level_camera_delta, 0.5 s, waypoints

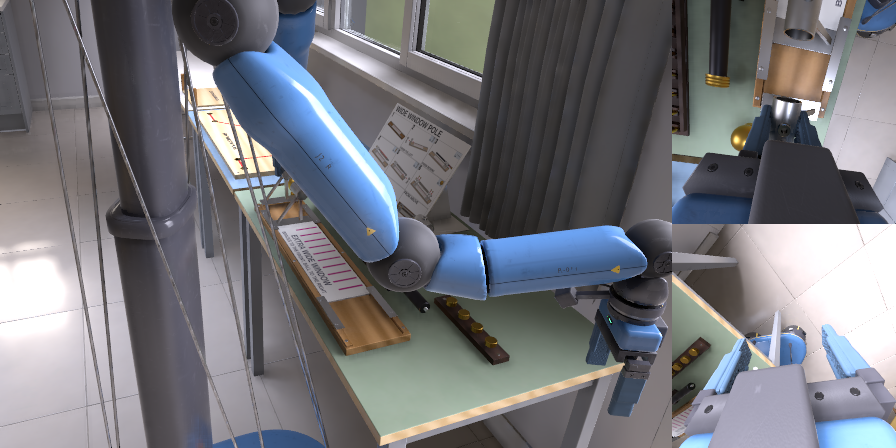R 421 577 639, 0 100 0, -9 0 -100, 94. L -124 660 1580, 11 96 -25, -92 1 -38, 33. Base. Camera 781, 2 46 89, 100 -4 0

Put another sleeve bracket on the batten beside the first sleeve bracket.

R500500500 L509509481499501501491 B500500500
